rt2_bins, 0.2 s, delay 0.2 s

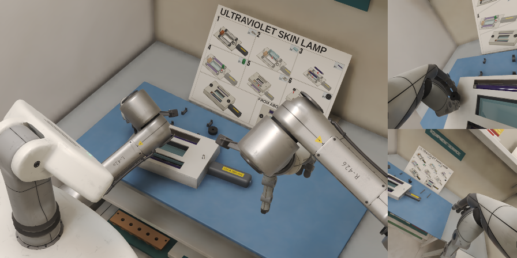R 488 -170 367, 0 0 -100, 100 0 0, 104, tips 9 -10 133, 25 112 135, 7 113 135, -11 113 131. L 662 347 80, 7 8 -99, -62 -78 -10, 19, tips 16 -33 134, 25 -69 135, 7 -68 135, -12 -47 60. Base. Camera -280 -514 1315, 58 42 -70, 60 -80 2

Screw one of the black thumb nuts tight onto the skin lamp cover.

0 128 128 128 128 128 128 0 128 128 128 128 128 128 128 128 128 128 128 128 128 128 127 125 129 128 245 128 128 128 128 129 128 128 128 128 128 128 128 128 128 128
